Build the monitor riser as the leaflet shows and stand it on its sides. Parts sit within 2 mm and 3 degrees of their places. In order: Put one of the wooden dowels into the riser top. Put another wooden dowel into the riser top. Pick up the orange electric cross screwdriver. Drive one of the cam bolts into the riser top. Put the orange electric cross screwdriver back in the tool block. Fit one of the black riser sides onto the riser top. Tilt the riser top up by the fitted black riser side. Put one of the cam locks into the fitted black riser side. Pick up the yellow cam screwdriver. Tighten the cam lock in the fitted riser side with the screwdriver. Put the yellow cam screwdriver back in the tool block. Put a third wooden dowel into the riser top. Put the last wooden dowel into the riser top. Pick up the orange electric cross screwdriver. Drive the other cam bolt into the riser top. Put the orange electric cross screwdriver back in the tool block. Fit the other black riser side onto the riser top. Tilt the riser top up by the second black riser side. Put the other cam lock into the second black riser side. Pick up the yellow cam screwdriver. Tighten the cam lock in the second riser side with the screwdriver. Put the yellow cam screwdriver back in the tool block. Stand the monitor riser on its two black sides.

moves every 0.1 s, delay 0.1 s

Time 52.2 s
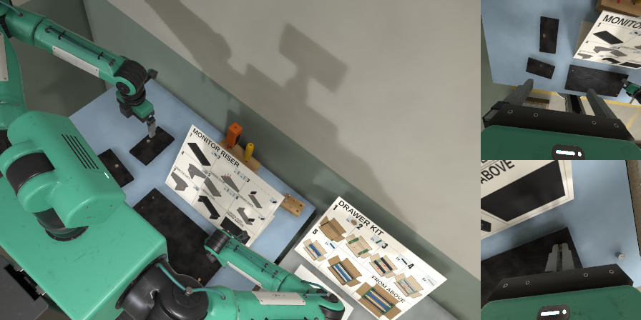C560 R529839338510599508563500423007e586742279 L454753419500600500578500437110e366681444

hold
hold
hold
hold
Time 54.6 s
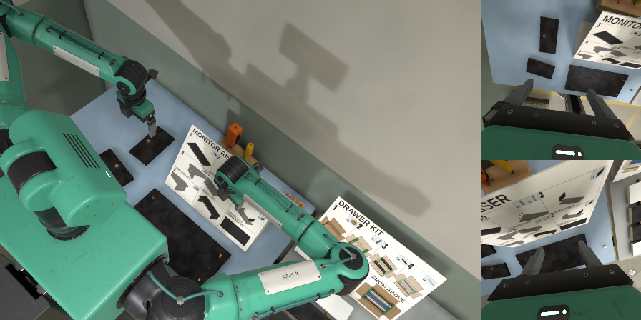C560 R531776374507600505568499427070e590711303 L454753419500600500578500437110e366681444

R503478548499498501500
R504486552499498501500
R503494553499497501500
R503500553500497501500
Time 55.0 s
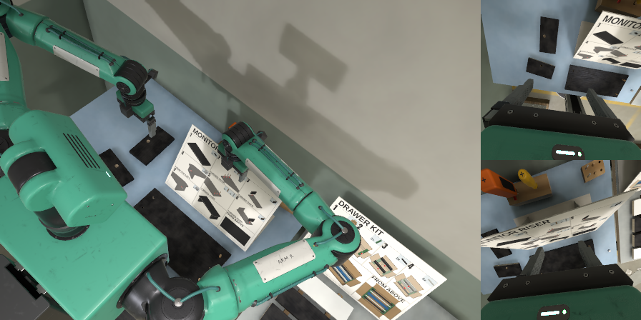C560 R532770393505600503570499429070e586707315 L454753419500600500578500437110e366681444

R504505553500497501500
R504507553500497501500e475504538
R504510552500498502500e472503539
R504513551500498501500
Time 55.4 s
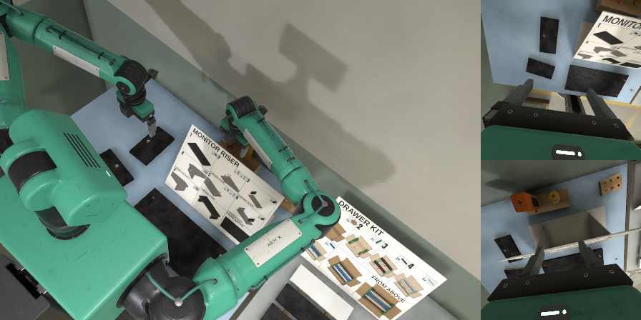C560 R533772419502600501573500432070e573709335 L454753419500600500578500437110e366681444

R505515551500497501500
R504517550500497501500
R504522544500498501500
R503524534
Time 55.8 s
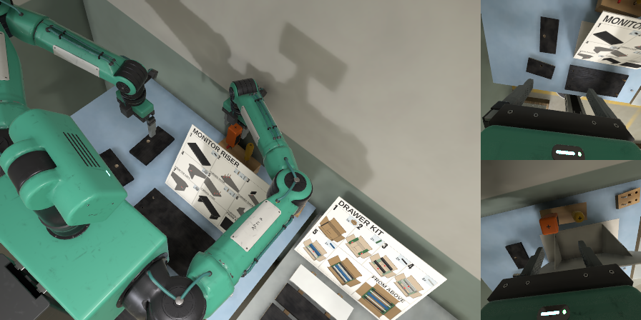C560 R534779438500600500576500435070e561712347 L454753419500600500578500437110e366681444

R502517517501499500500
R502506504501499499500
hold
hold
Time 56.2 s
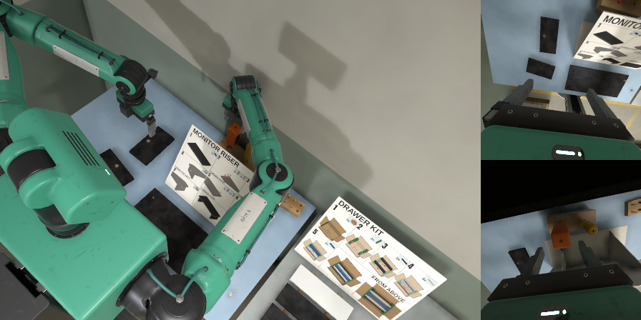C560 R535784446500600500577500436070e551715354 L454753419500600500578500437110e366681444

hold
hold
hold
R499500498
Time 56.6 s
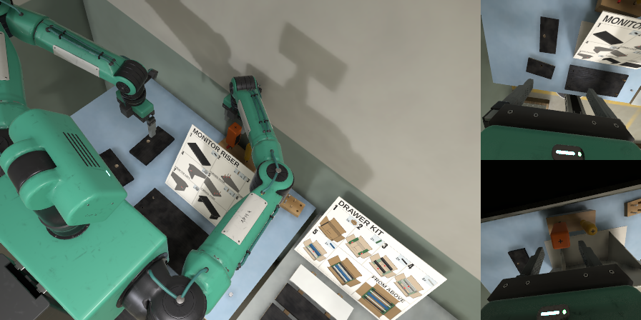C560 R535785446500600500577500436070e551715354 L454753419500600500578500437110e366681444

hold
hold
hold
hold
R502504499500501500500
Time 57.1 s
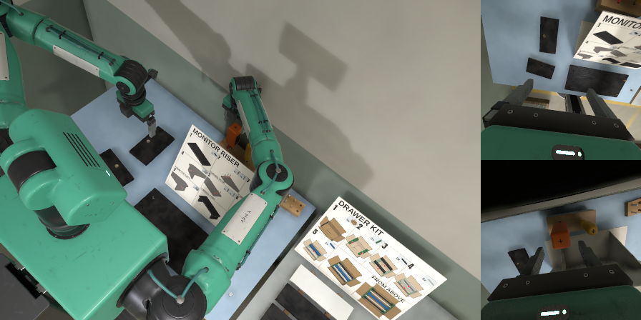C560 R535785446500600500577500436070e551715354 L454753419500600500578500437110e366681444

R503509500500502500500
R503511500500502500500
R503513501500502500500
R502527500
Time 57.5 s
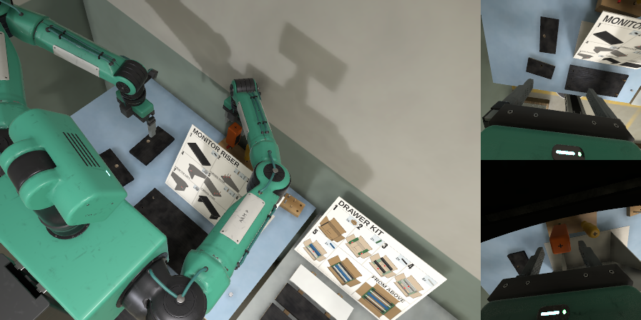C560 R536789446500600500575500434070e549717355 L454753419500600500578500437110e366681444

R500541499e481519506
R500543498
R500536498501500500500
R500520498
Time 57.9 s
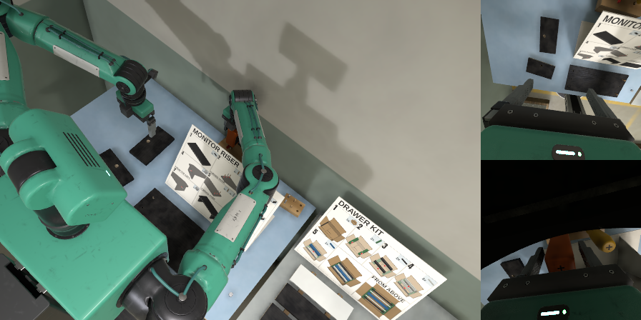C560 R536805447500600499575500433070e543724357 L454753419500600500578500437110e366681444

R500506498
hold
R500499497500500500460
R500498498500500500460
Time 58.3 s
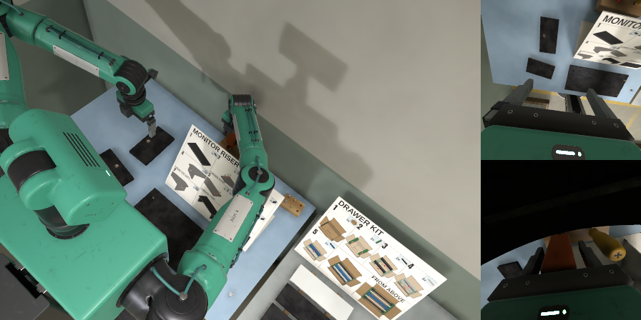C560 R536809447500600500575500433056e541727357 L454753419500600500578500437110e366681444

R499498498500500500460
R499498498500500500490
R500498498500500500490
R500498498501500500490
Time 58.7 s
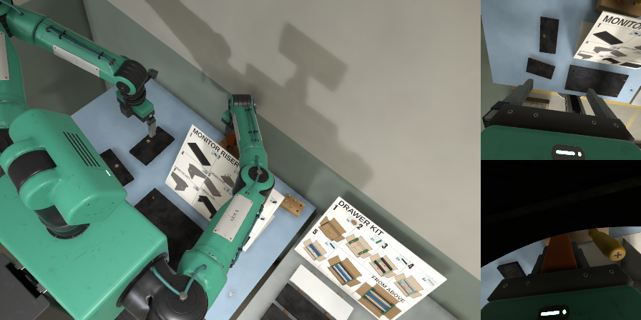C560 R536809447500600500575500433042e541727357 L454753419500600500578500437110e366681444

hold
hold
R500498498500500500500
hold
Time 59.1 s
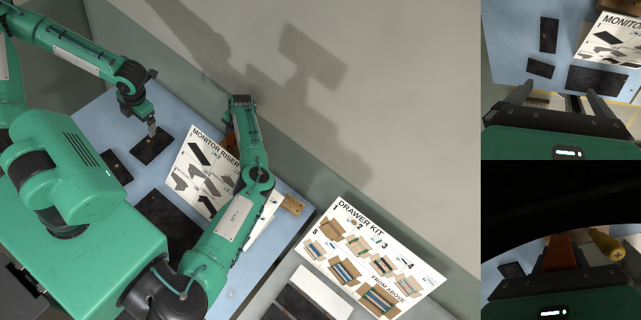C560 R536809447500600500575500433042e541727357 L454753419500600500578500437110e366681444

hold
hold
hold
R500498497
R500497497
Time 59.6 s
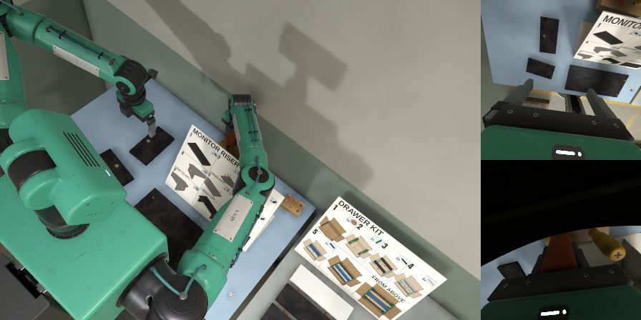C560 R536809447500600500575500433042e541727357 L454753419500600500578500437110e366681444

hold
R500497497
hold
hold
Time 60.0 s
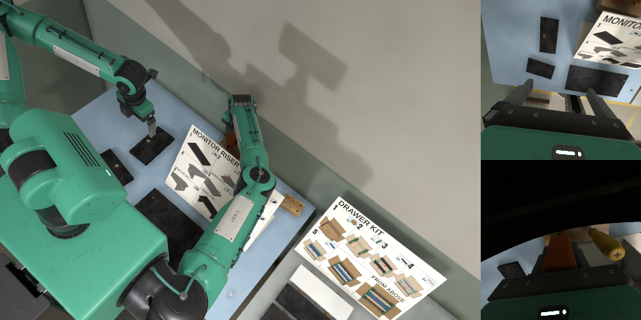C560 R536809447500600500575500433042e542727356 L454753419500600500578500437110e366681444

R500474497
R500452497
R501440497e518470497
R501445492e518472496
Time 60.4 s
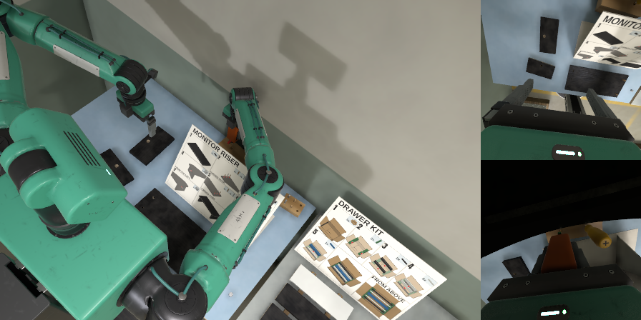C560 R536794446500600500575500433042e549720355 L454753419500600500578500437110e366681444

R505461475e531481482
R509480457e542492468
R513493446e545499459
R515497444e541498457
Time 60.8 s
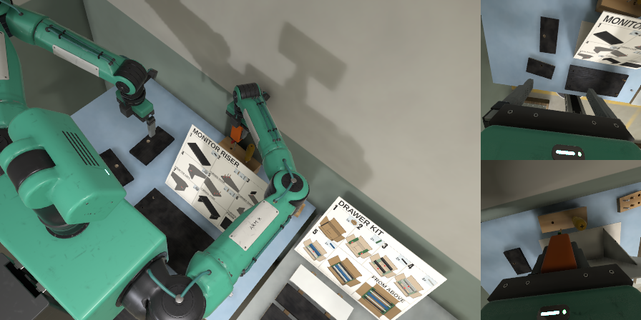C560 R540783432501600501575500433042e566714342 L454753419500600500578500437110e366681444

R519498446
R523498449
R529499453
R536499457e524498459
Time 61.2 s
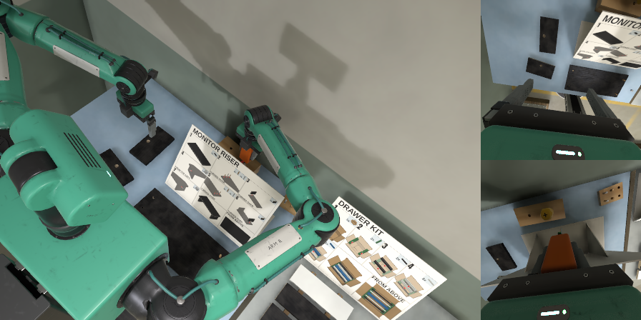C560 R550783411500600501575500433042e581714324 L454753419500600500578500437110e366681444

R542501463e520496462
R546503469e516497466
R548505476
R550506482
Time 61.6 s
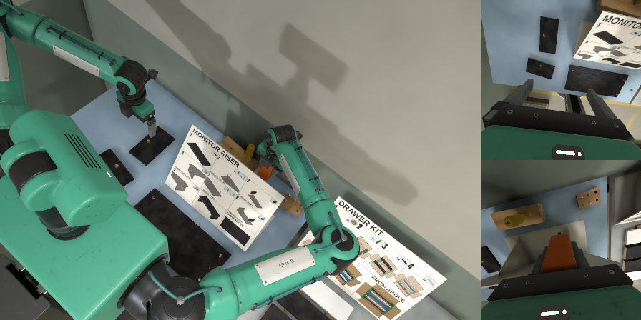C560 R569785398500600500575500433042e588713308 L454753419500600500578500437110e366681444

R551508486
R550511489
R540515492e500504498
R528518494
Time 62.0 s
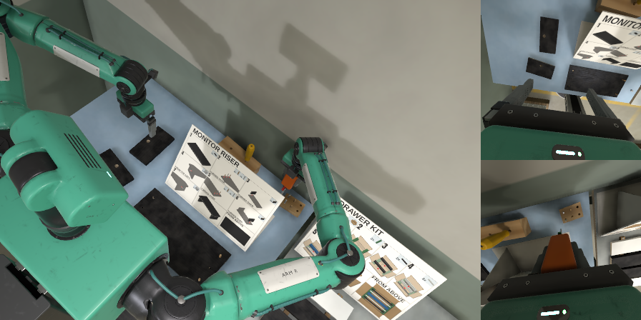C560 R588790395499600500575500433042e590715303 L454753419500600500578500437110e366681444

R514512497
hold
hold
hold
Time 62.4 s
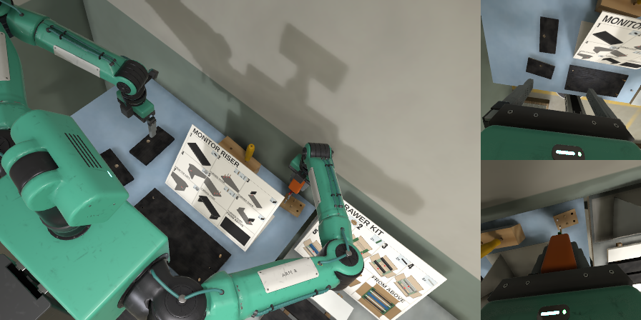C560 R593794394500600500575500433042e590716303 L454753419500600500578500437110e366681444

hold
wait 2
R499499500
hold
hold
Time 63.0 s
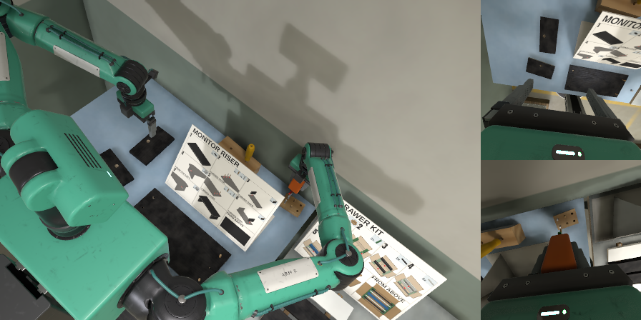C560 R593795394500600500575500433042e590716304 L454753419500600500578500437110e366681444

hold
R499503499
R499509499
R499509500
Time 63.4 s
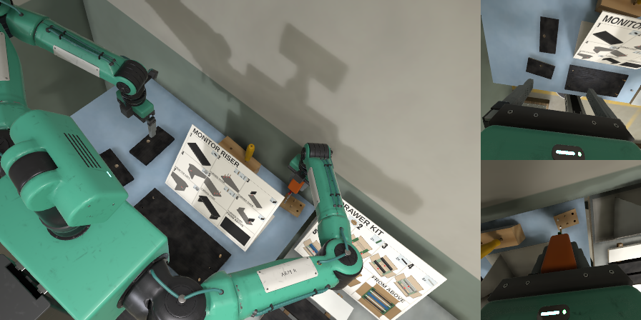C560 R593797394500600500575500433042e589717304 L454753419500600500578500437110e366681444

R499505500
R499503499
R499503498
R499503498
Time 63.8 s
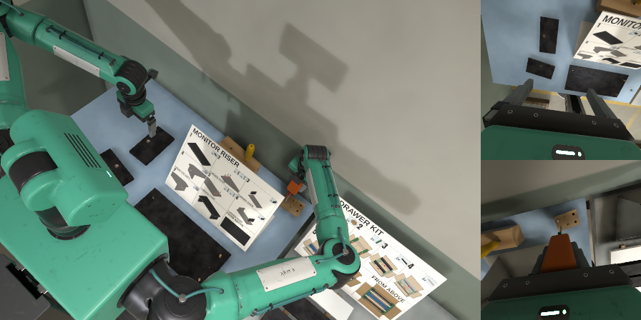C560 R593799394500600500575500433042e589718304 L454753419500600500578500437110e366681444

hold
hold
R500502499
hold
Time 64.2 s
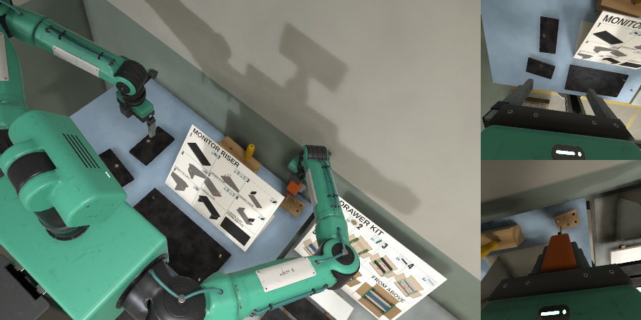C560 R593799395500600500575500433042e589719304 L454753419500600500578500437110e366681444

hold
hold
hold
hold
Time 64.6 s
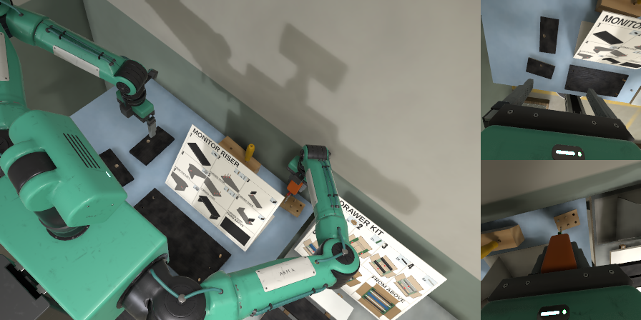C560 R593799395500600500575500433042e589719305 L454753419500600500578500437110e366681444

hold
R499496498
R499487498
R499472497
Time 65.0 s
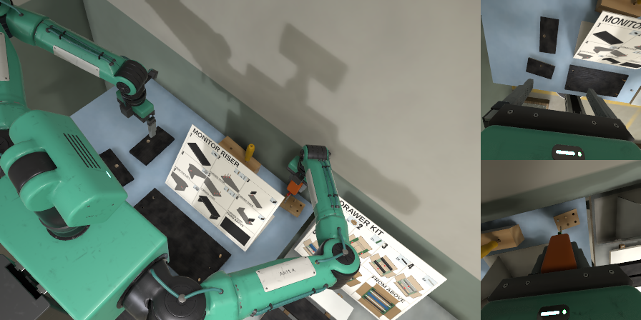C560 R593797394500600500575500433042e589718304 L454753419500600500578500437110e366681444

R498463492
R497470474e509485477
R495483456e511488461
R495493445e510493452
